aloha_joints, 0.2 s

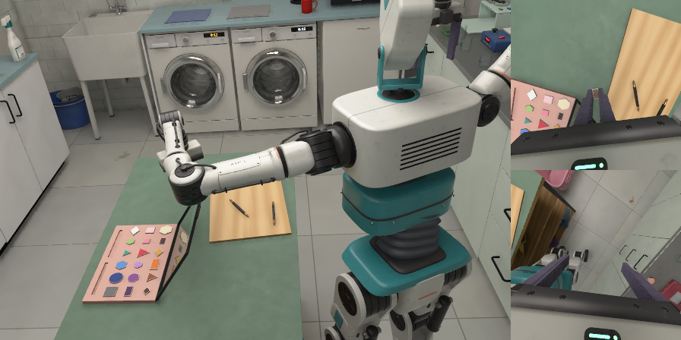R joints -2 131 36 106 -41 102 -144, 315 -307 392, 0 0 -100, 0 -100 0, 128. L joints 55 78 -51 90 86 -94 13, 422 496 90, 0 -6 -100, 6 -100 6, 13. Torso joints 396. Base. Camera -816 691 963, 79 -27 -55, -37 -92 -8
[0.968, 1.360, -0.896, 1.571, 1.509, -1.640, 0.230, 0.10, -0.034, 2.280, 0.623, 1.857, -0.708, 1.786, -2.508, 1.00, 0.396, 0.000, 0.000, 0.000]

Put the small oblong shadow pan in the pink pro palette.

[0.942, 1.404, -0.887, 1.446, 1.541, -1.614, -0.086, 0.00, -0.034, 2.280, 0.623, 1.857, -0.708, 1.787, -2.507, 1.00, 0.396, 0.000, 0.000, 0.000]
